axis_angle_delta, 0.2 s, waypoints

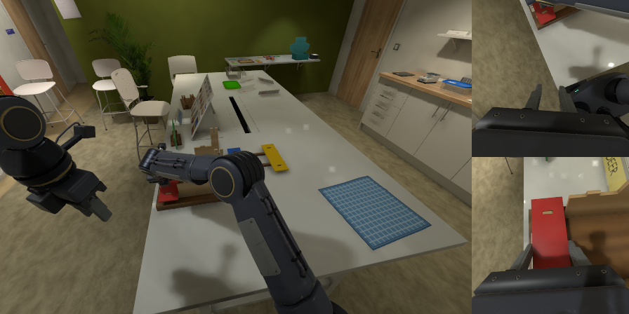R 682 15 60, 53 -9 -85, -17 -99 1, 69. L 388 149 284, 11 -9 -99, -61 -79 1, 34. Base. Head -21 38. Camera 54 -30 619, 74 -29 -61, -36 -93 0

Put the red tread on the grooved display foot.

right position: 0.0 0.0 0.0; rotation: -0.73 -0.67 -0.15 0.1; gripper: 8.3
left position: 0.0 0.0 0.0
